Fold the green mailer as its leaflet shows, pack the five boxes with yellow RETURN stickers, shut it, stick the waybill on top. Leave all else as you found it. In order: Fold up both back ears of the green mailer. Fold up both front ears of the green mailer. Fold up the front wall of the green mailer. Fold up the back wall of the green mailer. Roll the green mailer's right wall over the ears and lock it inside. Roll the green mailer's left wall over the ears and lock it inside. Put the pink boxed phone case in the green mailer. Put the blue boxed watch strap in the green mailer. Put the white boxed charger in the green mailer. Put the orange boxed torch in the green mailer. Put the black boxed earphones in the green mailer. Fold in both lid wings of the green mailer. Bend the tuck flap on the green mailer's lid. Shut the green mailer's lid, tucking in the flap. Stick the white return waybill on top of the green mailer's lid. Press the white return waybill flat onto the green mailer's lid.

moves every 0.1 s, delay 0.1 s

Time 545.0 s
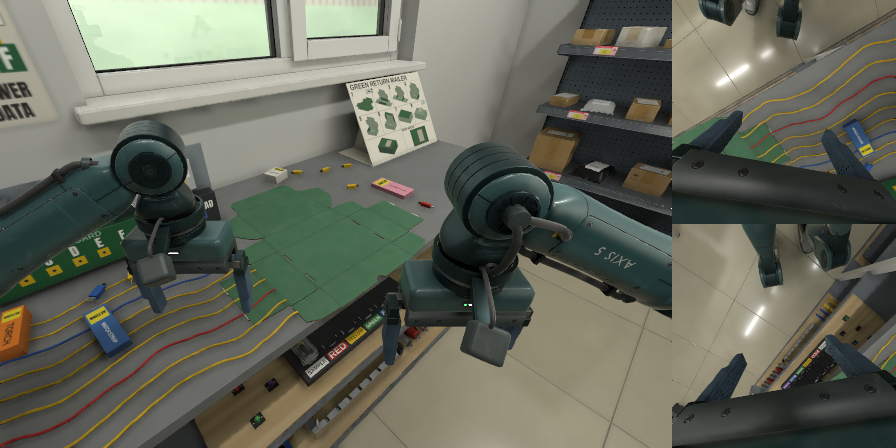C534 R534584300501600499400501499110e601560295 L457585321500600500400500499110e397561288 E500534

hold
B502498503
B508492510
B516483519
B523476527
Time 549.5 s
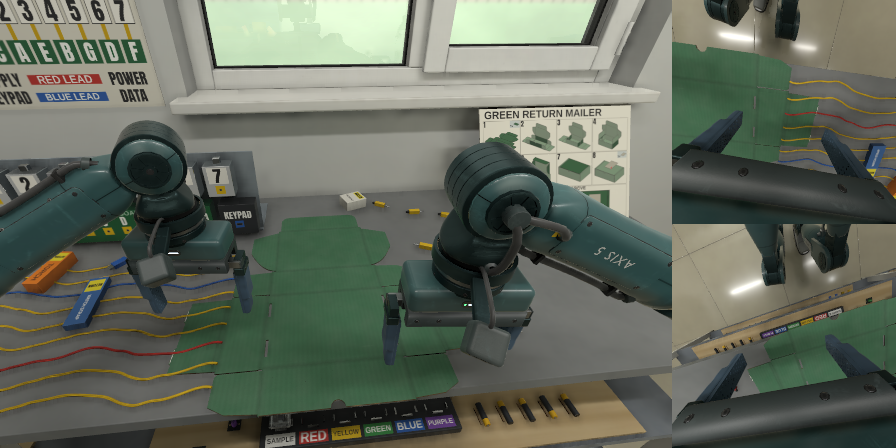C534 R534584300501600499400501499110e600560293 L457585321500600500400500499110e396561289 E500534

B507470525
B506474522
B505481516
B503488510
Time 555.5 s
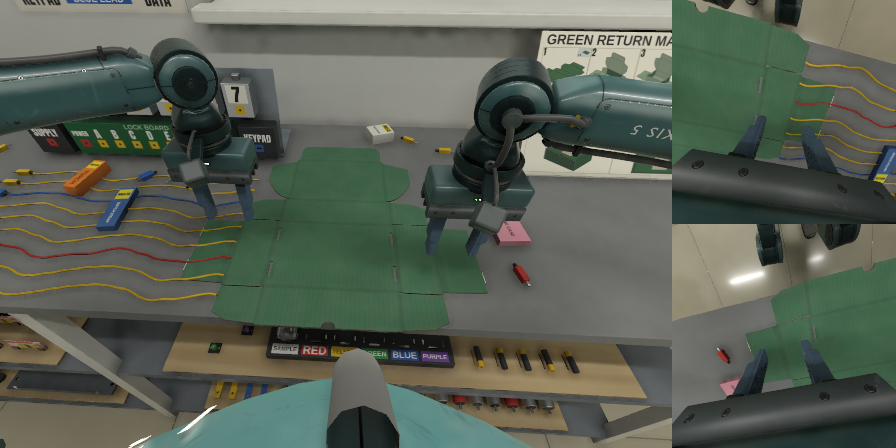C546 R544588320500600499400500505043e612531287 L460588340500600499400500505046e399529297 E503546

R510518543501500500466e490506509 L491520531501500500464
R510518543 L491520531
R510517543 L492520531
R509518542 L492520528
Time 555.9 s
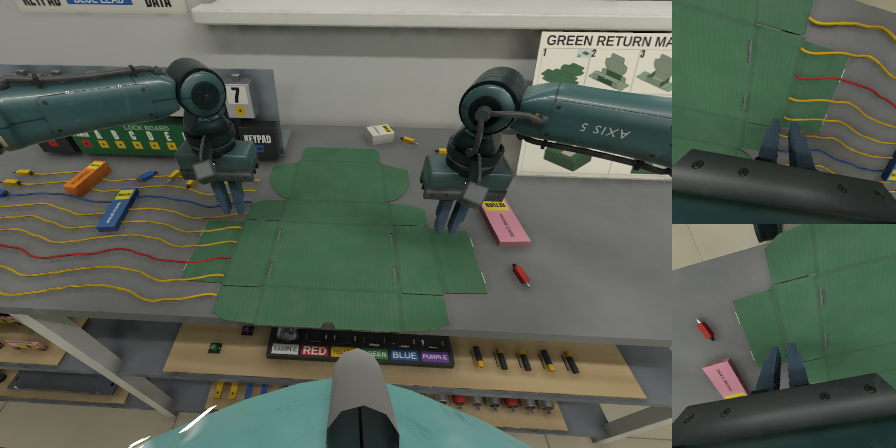C546 R549596338500600499400500505007e607535291 L456597353500600500400500505010e403534300 E503546

R509517540 L494518526
R508518536 L495517520
R507518531 L497517513
R505518522501499500500 L498515507
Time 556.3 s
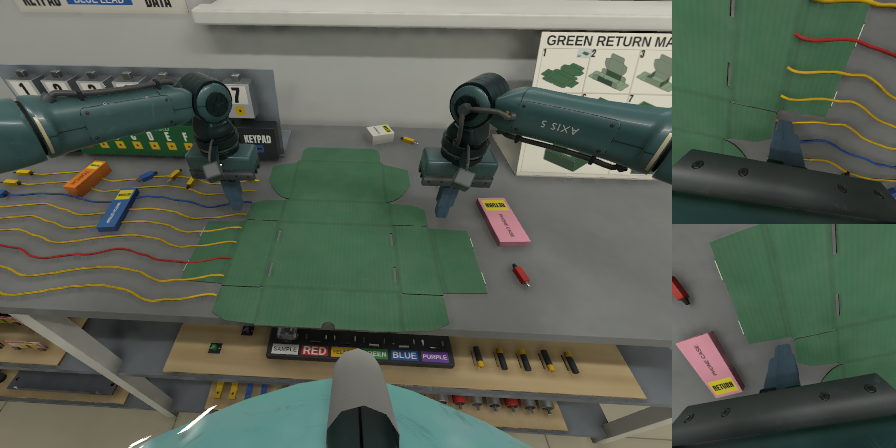C546 R552603354500600499400500505000e600540297 L453605363500600499400500505000e409539304 E503546

R503518513 L499514505
R502516505 L499511502
R500513502 L500509501
R499508500 L500505500
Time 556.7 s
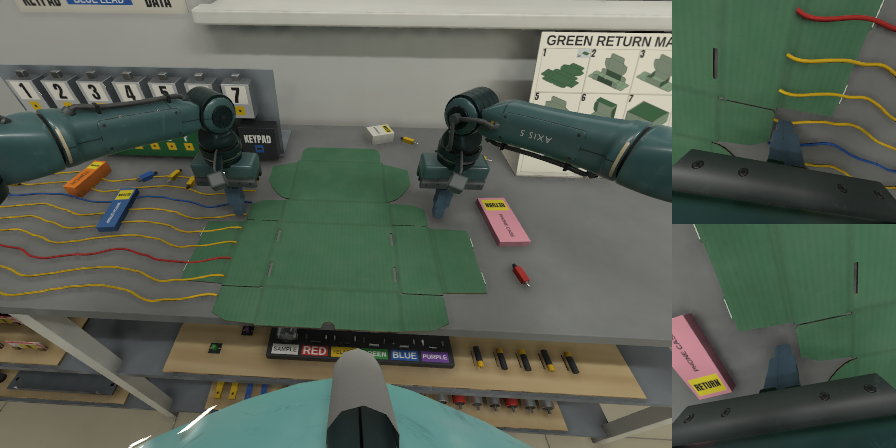C546 R554611361499600500400499504000e595544299 L452611365500600500400500505000e410542305 E503546

L500505500
hold
hold
R496502499 L501503503
R492502498 L503501505
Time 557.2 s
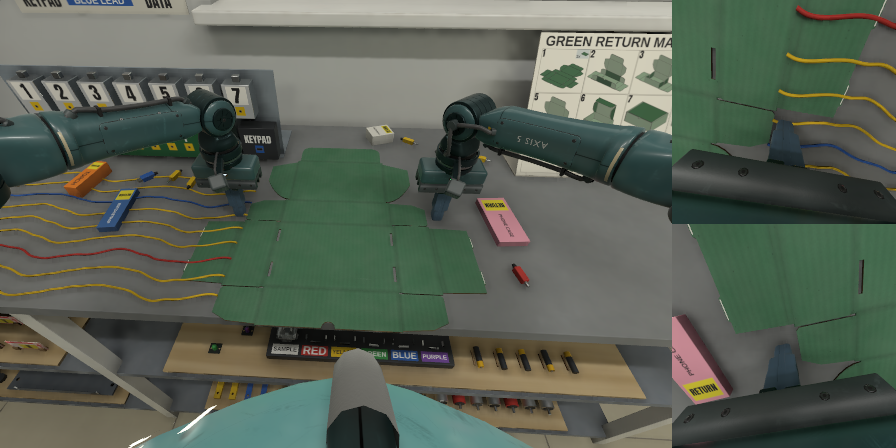C546 R554612361500600500400500504000e595545299 L452611366500600500400500505000e410542305 E503546

R488502498 L506501505
R488501499 L508500502
R492499499 L507498500
R495496499 L504495501
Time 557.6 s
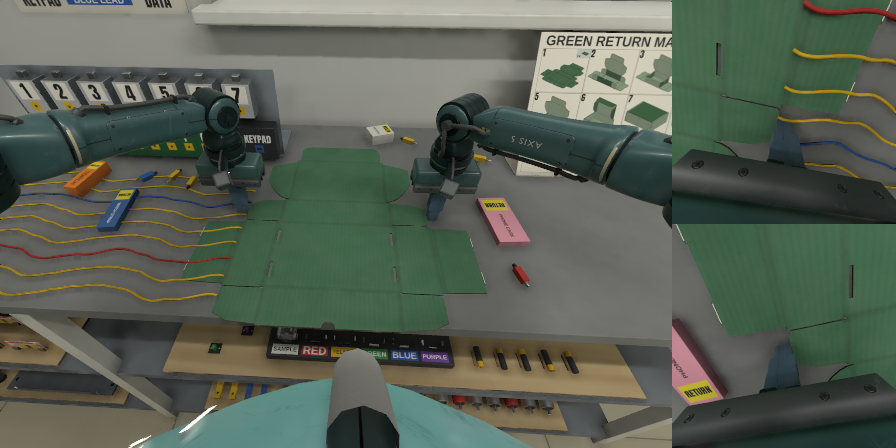C546 R551612360500600500400500504000e594544300 L454611367500600500400500505000e413542306 E503546

R494492500 L505491500
R493487500500500501500 L507487499
R490482500e498497501 L510483499e504489502
R486478500e496489502 L513479499
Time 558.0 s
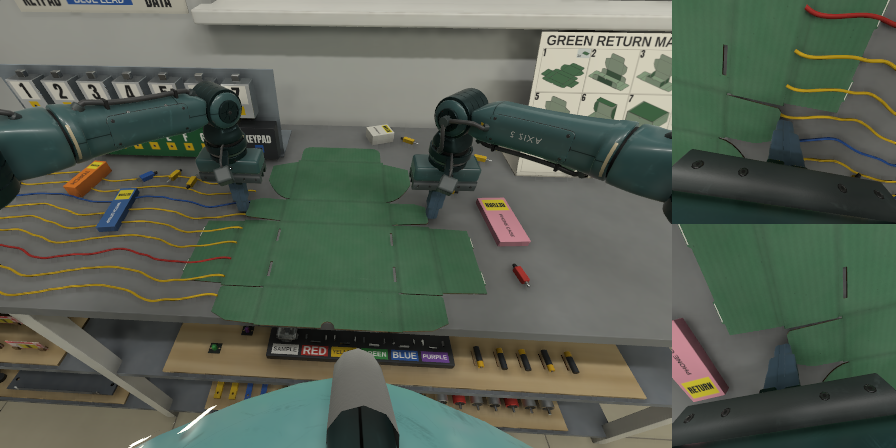C546 R550610360501600500400501505000e593543300 L454608367499600500400499504000e413541306 E503546

R481477500 L518477499
R477477501 L523478498
R474482501 L526482498
R472488501 L527488498
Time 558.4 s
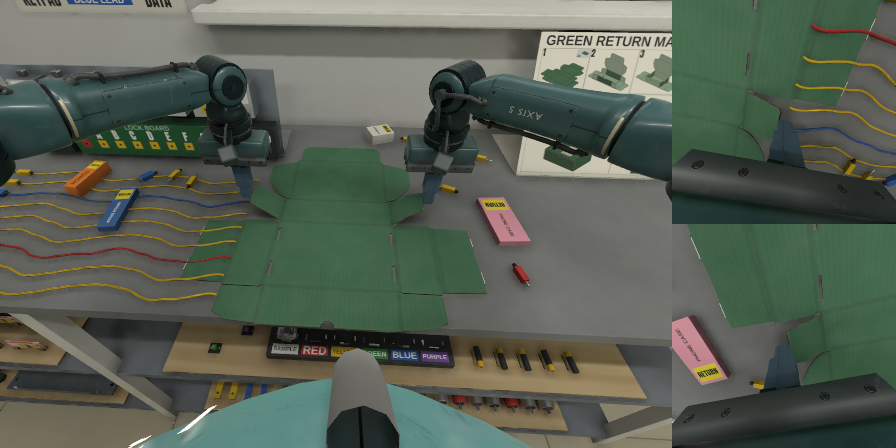C546 R546599361501600500400501505000e591538301 L459598367499600500400499504000e415536307 E503546

R470496501 L528497498
R471502502 L530506498
R471510502 L531515498499500500500
R472516502 L529525498e524509508
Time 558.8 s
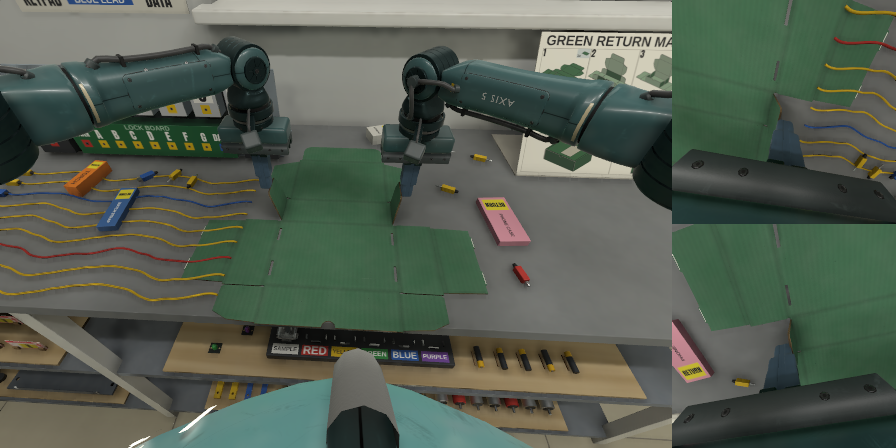C546 R534596361500600500400500504000e583537304 L470593367500600501400500504000e421534310 E503546

R474519502 L527521499
R477521501 L523520498
R486524501 L514524499
R496523500 L504523500
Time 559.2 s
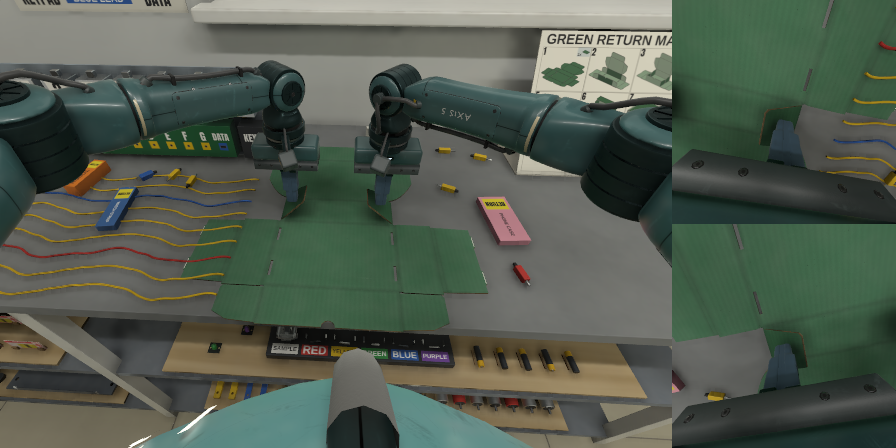C546 R523603361500600500400500504000e573541306 L482603366499600500400499504000e431538312 E503546

R500516500 L500516500
R501505500 L500504500
R501488500 L499487500
R505473500 L495473501
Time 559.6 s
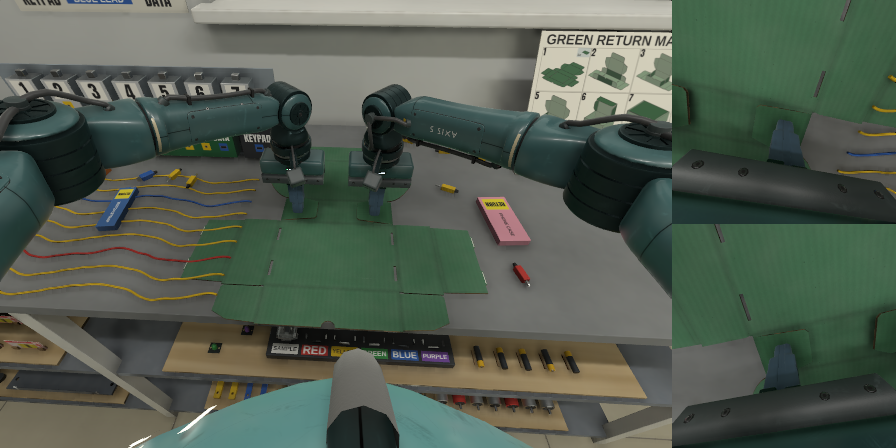C546 R522609361500600500400500505000e572544306 L483609366499600500400499504000e432541313 E503546

R518466499 L482467501e484480496
R531473498 L469473502
R535482499 L465482502
R531489497 L469488500
